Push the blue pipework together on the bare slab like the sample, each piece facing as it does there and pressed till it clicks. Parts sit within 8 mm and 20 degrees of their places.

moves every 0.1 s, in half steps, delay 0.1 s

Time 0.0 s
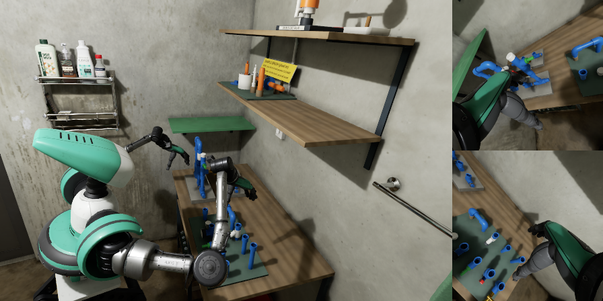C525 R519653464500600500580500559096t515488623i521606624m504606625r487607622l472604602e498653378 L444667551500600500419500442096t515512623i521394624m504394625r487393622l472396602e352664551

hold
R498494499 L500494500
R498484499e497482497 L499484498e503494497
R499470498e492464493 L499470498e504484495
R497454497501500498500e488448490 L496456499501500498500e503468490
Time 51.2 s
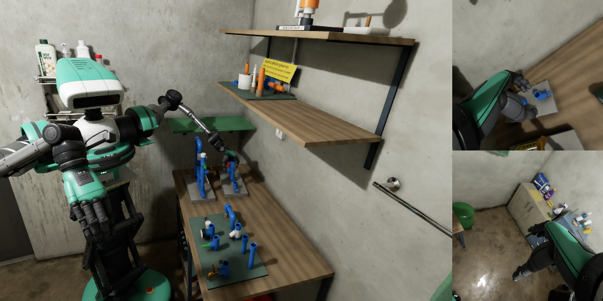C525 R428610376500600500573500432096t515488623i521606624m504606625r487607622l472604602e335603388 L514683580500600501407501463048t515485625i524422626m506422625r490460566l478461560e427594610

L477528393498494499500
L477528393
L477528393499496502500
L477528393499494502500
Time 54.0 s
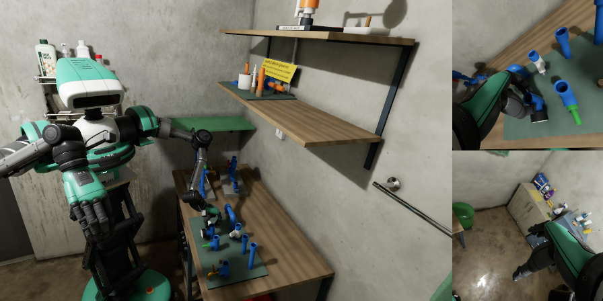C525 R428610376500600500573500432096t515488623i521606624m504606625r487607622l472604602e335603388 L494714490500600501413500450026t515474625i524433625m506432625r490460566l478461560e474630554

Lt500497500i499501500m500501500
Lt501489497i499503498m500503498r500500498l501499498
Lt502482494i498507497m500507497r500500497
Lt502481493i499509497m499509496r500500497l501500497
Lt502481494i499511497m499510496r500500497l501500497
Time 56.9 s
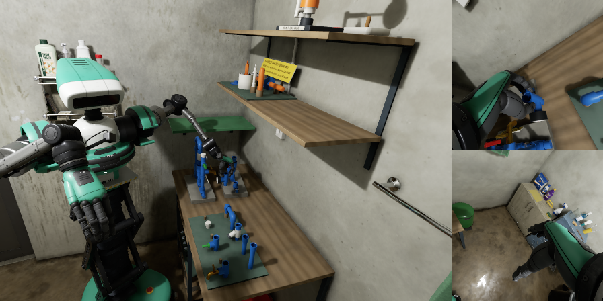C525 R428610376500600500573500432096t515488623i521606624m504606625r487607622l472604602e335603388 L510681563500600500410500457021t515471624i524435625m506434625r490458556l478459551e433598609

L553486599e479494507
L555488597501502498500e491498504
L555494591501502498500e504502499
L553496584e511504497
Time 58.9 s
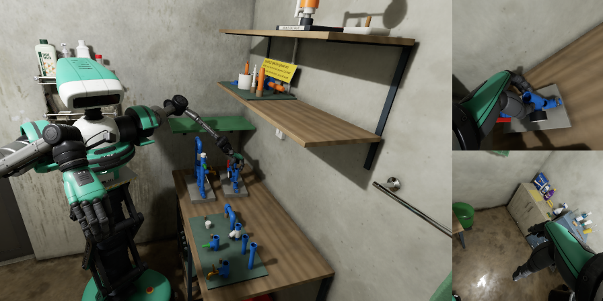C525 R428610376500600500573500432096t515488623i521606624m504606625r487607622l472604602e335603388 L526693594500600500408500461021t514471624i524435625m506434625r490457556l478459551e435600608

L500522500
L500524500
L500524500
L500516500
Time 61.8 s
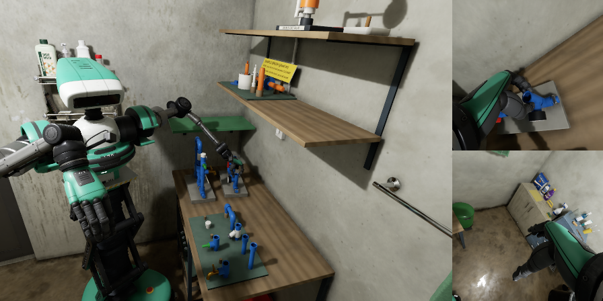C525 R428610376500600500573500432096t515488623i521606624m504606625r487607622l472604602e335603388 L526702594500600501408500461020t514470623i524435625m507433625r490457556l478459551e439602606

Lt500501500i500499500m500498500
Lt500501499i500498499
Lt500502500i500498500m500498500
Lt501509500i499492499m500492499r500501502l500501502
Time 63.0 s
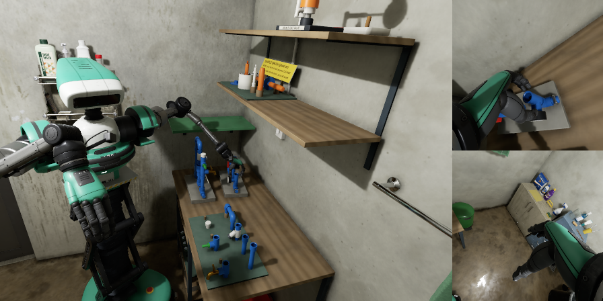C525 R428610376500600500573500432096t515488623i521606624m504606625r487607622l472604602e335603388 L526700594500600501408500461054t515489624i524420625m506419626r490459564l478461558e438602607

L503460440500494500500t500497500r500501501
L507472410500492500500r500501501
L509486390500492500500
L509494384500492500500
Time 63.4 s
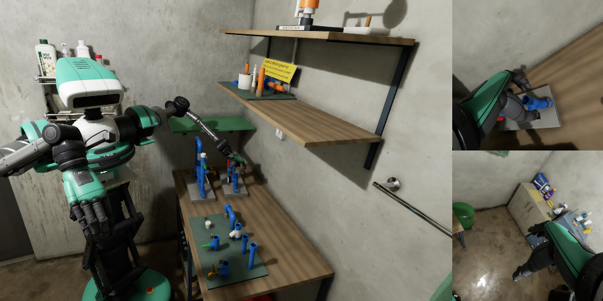C525 R428610376500600500573500432096t515488623i521606624m504606625r487607622l472604602e335603388 L527693583500600501409500458054t515488624i524420625m506419625r490460566l478461559e438602607

L507496383500492500500
L507496383500492500500
L506496385500492500500
L506498385500492500500
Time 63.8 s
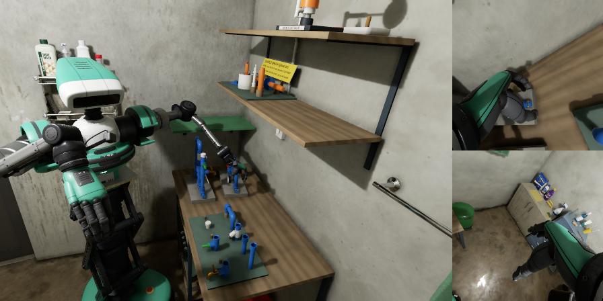C525 R428610376500600500573500432096t515488623i521606624m504606625r487607622l472604602e335603388 L528692560500600501412500453053t515488624i524420625m506419625r490460566l478461559e449606601

L506498385500492500500
L507498383498492499500
L509498384498492499500
L506498385500492500500
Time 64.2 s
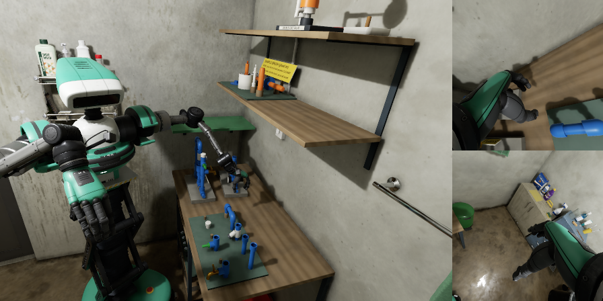C525 R428610376500600500573500432096t515488623i521606624m504606625r487607622l472604602e335603388 L530691537500600500415500448053t515488624i524420625m506419625r490460566l478461559e461611589

L506498385500492500500
L506498385500492500500e546520407
L507498383500492500500e542516398
L506498385500492500500
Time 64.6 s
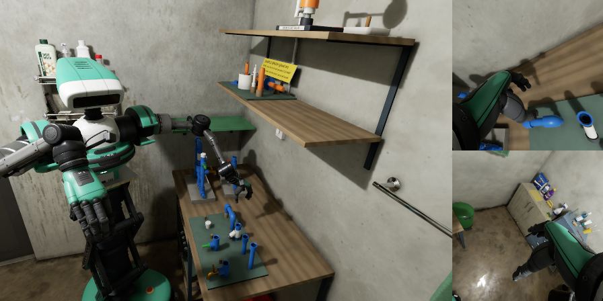C525 R428610376500600500573500432096t515488623i521606624m504606625r487607622l472604602e335603388 L531691514500600500418500443053t515488624i524420625m506419625r490460566l478461559e472616572

L506500385500492500500
L506498385498492499500
L505502389498492499500
L504504399501492498500
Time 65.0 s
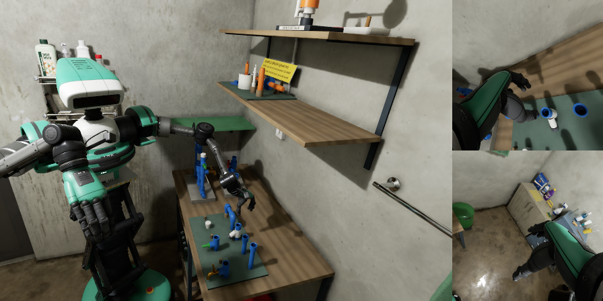C525 R428610376500600500573500432096t515488623i521606624m504606625r487607622l472604602e335603388 L532691490499600500421500438053t515488624i524420625m506419625r490460566l478461559e478620550

L505504412501494498500
L504504430501496498500
L503504455498496499500
L502502480
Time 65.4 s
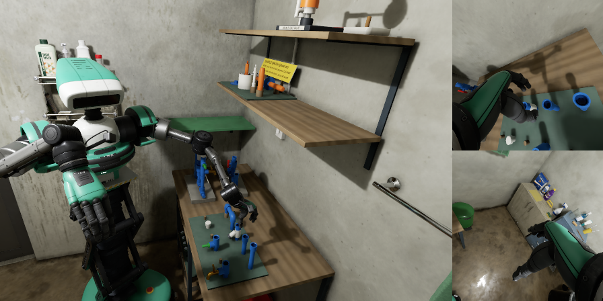C525 R428610375500600500573500432096t515488623i521606624m504606625r487607622l472604602e335603388 L533692472500600501424500435053t515488624i524420625m506419625r490460566l478461559e477623530

L501500496
hold
hold
L499514498t500498500i500502500m500502500
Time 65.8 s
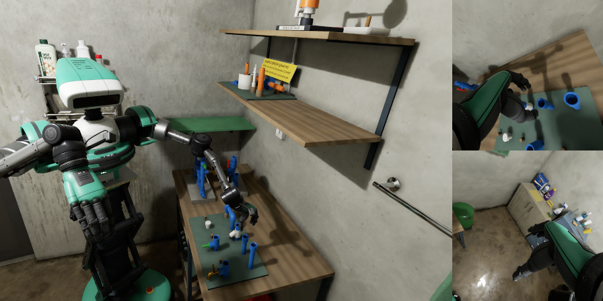C525 R428610376500600500573500432096t515488623i521606624m504606625r487607622l472604602e335603388 L533692470500600500425500434053t515488624i524420625m506419625r490460566l478461559e476624527

L498532493t500495500i500505500m500505500e494508484
L498550493
L499558496t500495500i500505500m500505500
L498556499502500501500t500496500i500505500m500505500
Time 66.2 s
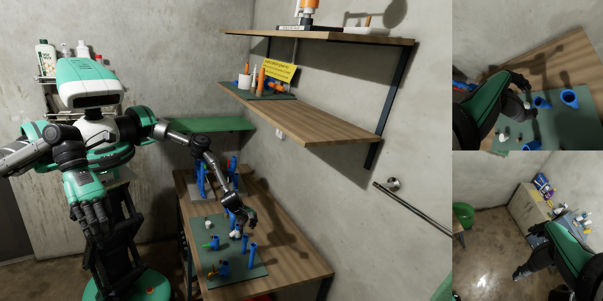C525 R428610376500600500573500432096t515488623i521606624m504606625r487607622l472604602e335603388 L533697469500600500425500434045t515484624i524424625m506423625r490460566l478461559e475625524

L500544500t500496500i500505500m500505500
L500530500t500496500i500505500m500505500
L500522500t500496500i500505500m500505500
Lt500495500i500505500m500505500
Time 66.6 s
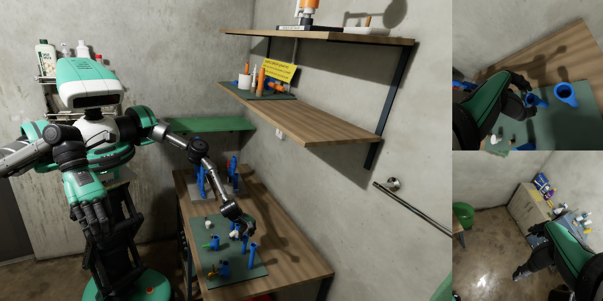C525 R428610376500600500573500432096t515488623i521606624m504606625r487607622l472604602e335603388 L533707468499600501425500434034t515479624i524430625m506429625r490460566l478461559e472630520

Lt500495500i500505500m500505500
Lt500495500i500505500m500505500
L499500502t500500499i500503500m500505500
Lt500494498m500501499
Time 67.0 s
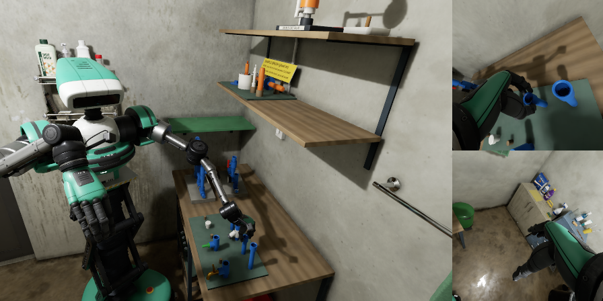C525 R428610376500600500573500432096t515488623i521606624m504606625r487607622l472604602e335603388 L533709468500600501425500434025t515475625i524435626m506435625r490460566l478461559e472631520

Lt501486496i499505498m500503498r500499498l501499498
Lt502479494i498508497m500507496r500500497
Lt502480495i498509497m500509497r500500497l501499497
Lt501481495i499510497r500500497
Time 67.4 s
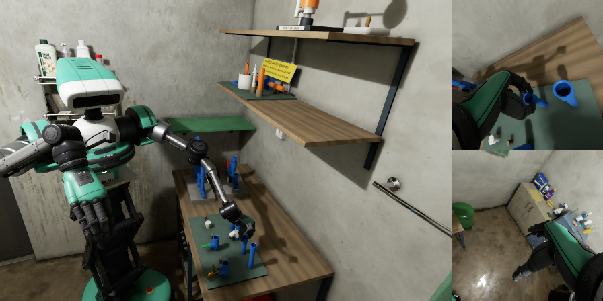C525 R428610376500600500573500432096t515488623i521606624m504606625r487607622l472604602e335603388 L533709469500600501425500434022t515473624i524436625m506436625r490459564l479460558e472631520

Li499510497r500500497l500500498
Lm499509496r500500497l500500498
L500488500r500500497l500500498
L500472500
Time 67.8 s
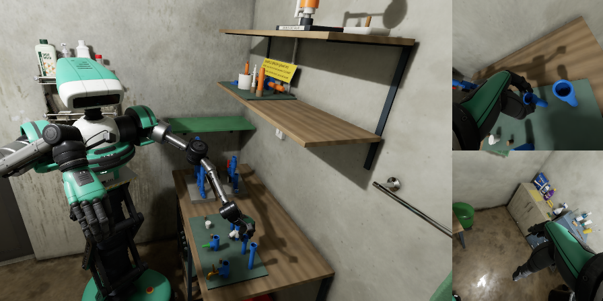C525 R428610376500600500573500432096t515488623i521606624m504606625r487607622l472604602e335603388 L533709469500600501425500434021t515472624i524436625m506436625r490460560l479460555e472631520

L506456514r500499497l500499498
L516450538500502500500
L528454570500502500500e524468576
L535462594r500499499l500499499e519468591
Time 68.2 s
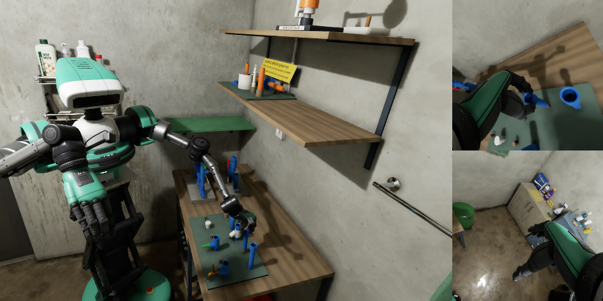C525 R428610375500600500573500432096t515488623i521606624m504606625r487607622l472604602e335603388 L534701471500600501425500434021t515472624i524436625m506436625r490459557l478459552e475627526

L537472609499502502500e514474596
L536476612500504500500e508478596
L534476612r499499499e500478594
L530476613500502500500e495478588
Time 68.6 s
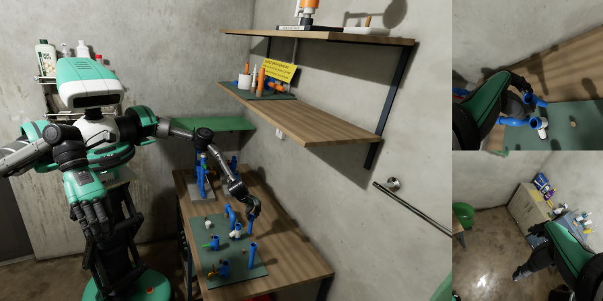C525 R428610376500600500573500432096t515488623i521606624m504606625r487607622l472604602e335603388 L542695492500600500424500435021t515472624i524436625m506436625r490458556l478458551e478622544

L528474612499502502500
L525476614
L521474614500502500500
L519474616500504500500
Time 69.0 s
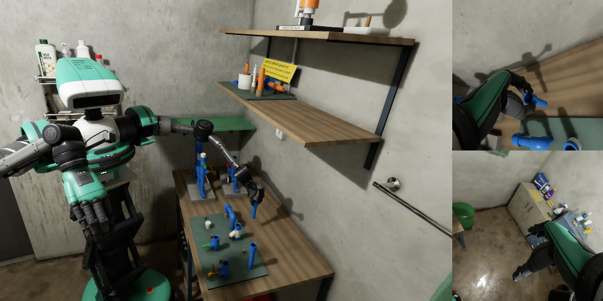C525 R428610376500600500573500432096t515488623i521606624m504606625r487607622l472604602e335603388 L548690514499600500423500437021t515472624i524436625m506436625r489457556l478458551e475617562

L517474615
L512474616500502500500
L508474615502502501500
L506472616
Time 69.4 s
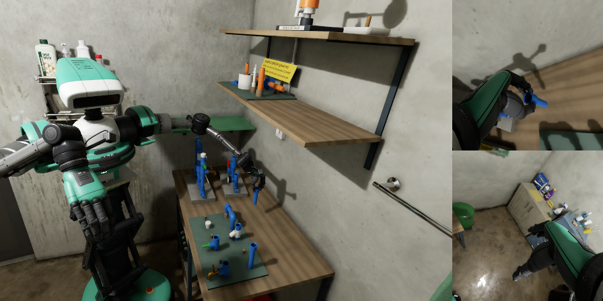C525 R428610376500600500573500432096t515488623i521606624m504606625r487607622l472604602e335603388 L551685540500600500421500438021t515472624i524436625m506436625r489457556l478458551e467613581

L504472616500502500500
L500472616
L493474617500504500500
L491474616
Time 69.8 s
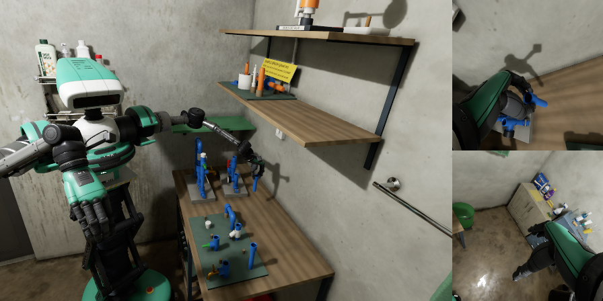C525 R428610376500600500573500432096t515488623i521606624m504606625r487607622l472604602e335603388 L552680561499600500420500439021t515472624i524436625m506436625r489457556l478458551e461610590

L489474616
L486474615501502498500e450488544
L481478615e447490541
L477482616500504500500e450492536
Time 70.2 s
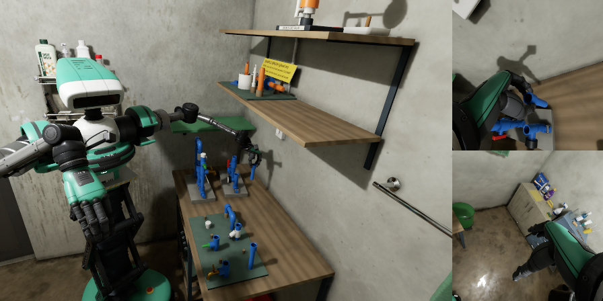C525 R428610376500600500573500432096t515488623i521606624m504606625r487607622l472604602e335603388 L550675584500600500419500441021t515472624i524436625m506436625r489457556l478458551e451606599

L471486614e451492532
L469488614500502500500
L465494613500502500500
L461502614500502500500
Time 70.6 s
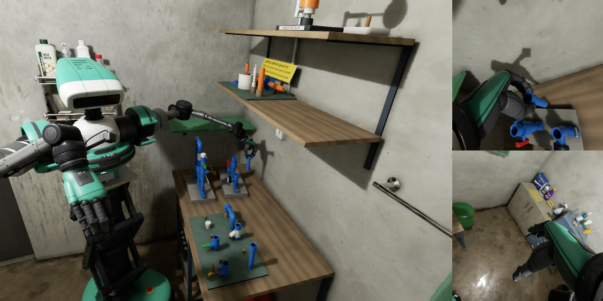C525 R428610376500600500573500432096t515488623i521606624m504606625r487607622l472604602e335603388 L545672607500600500418500443021t515472624i524436625m506436625r489457556l478458551e441605606

L460510611500502500500
L458520609500502500500
L458530600500502500500
L462536589500502500500
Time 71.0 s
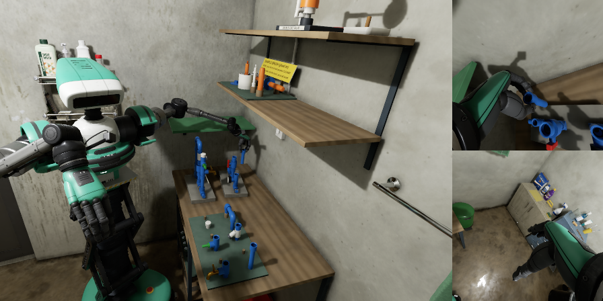C525 R428610376500600500573500432096t515488623i521606624m504606625r487607622l472604602e335603388 L537674629500600500417500444021t515472624i524436625m506436625r489457556l478458551e434604609

L469538572t500482495i498510497
L476536555502502501500
L484526535
L494512515
